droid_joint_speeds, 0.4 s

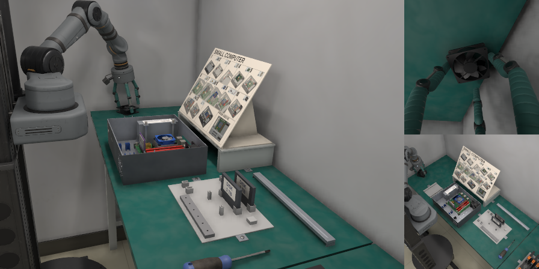R joints -97 49 50 84 -16 40 -17, 388 508 27, 18 11 -98, -85 52 -10, 94. Torso joints 718. Base. Camera 100 -1079 491, 37 86 -35, 92 -38 5

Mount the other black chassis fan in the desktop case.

[0.01, 0.00, -0.03, 0.01, 0.00, 0.02, -0.02, 0.33, 0.000, 0.000, 0.000, 0.000]
